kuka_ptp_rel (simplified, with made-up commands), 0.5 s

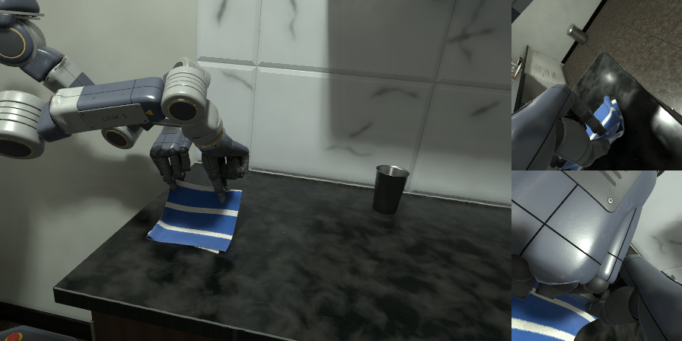R joints -38 70 45 45 -10 -82 -78, 621 107 915, 20 -3 -98, 12 99 -1, 0, tips 15 37 126, 19 52 126, 6 45 63, -11 43 56, -22 42 51. L joints 28 50 -42 84 69 -96 -67, 515 100 916, 20 -4 -98, 11 99 -1, 2, tips 14 -26 124, 18 -42 122, 6 -44 68, -10 -41 60, -21 -40 54. Torso joints 542. Camera 795 -523 1219, -17 92 -36, 98 21 7

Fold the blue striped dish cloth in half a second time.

R: PTP_REL {A1 1.11, A2 0.49, A3 -1.05, A4 -13.87, A5 0.19, A6 12.61, A7 2.33}
L: PTP_REL {A1 5.28, A2 -4.47, A3 -0.51, A4 -4.06, A5 -1.59, A6 0.87, A7 -10.44}
L: GRIP(0.0)
